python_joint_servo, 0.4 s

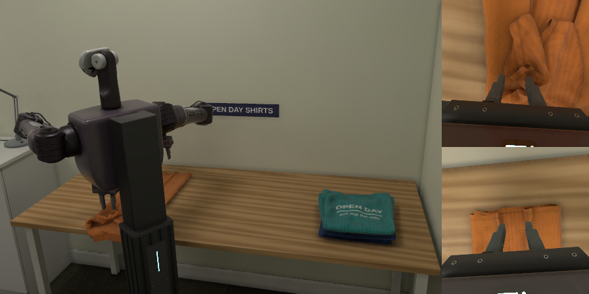R joints 58 68 -60 87 -83 -28 -21, 507 -467 118, 17 -24 -96, -81 -58 0, 35. L joints 92 0 -117 111 -64 -7 -34, 293 -36 57, 1 0 -100, -79 -62 0, 37. Torso joints 723. Base. Camera -1416 656 938, 74 -58 -33, -63 -78 -5
right.servo_j([1.013, 1.180, -1.056, 1.526, -1.446, -0.483, -0.366])
right.gripper.move(0.035)
left.servo_j([1.614, 0.005, -2.035, 1.929, -1.120, -0.127, -0.591])
left.gripper.move(0.037)
torso.move(0.723)
base.move(0.000, 0.000, 0.000)

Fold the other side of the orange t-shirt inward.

left.servo_j([1.551, -0.009, -2.098, 1.870, -1.068, -0.179, -0.638])
